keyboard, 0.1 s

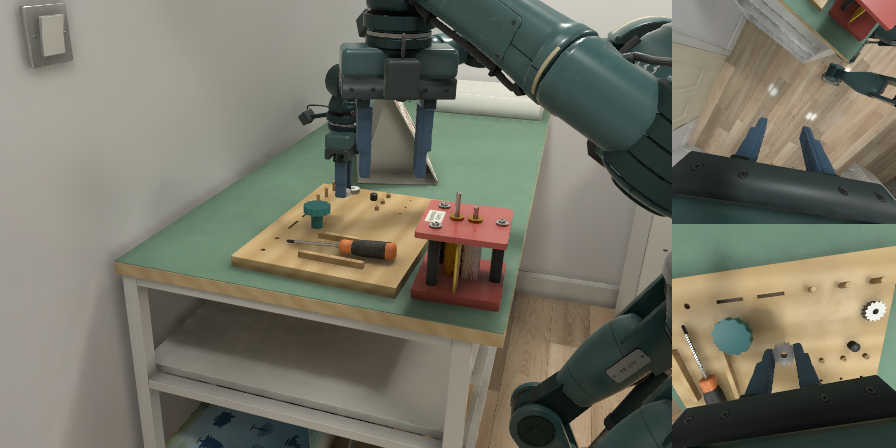R 20 430 1207, 0 100 0, 27 1 96, 27. L 61 203 647, 0 100 1, 100 0 5, 46. Base. Camera 1310, 1 39 92, 100 -1 0

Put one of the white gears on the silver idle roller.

R> d13 r8 s16 x8
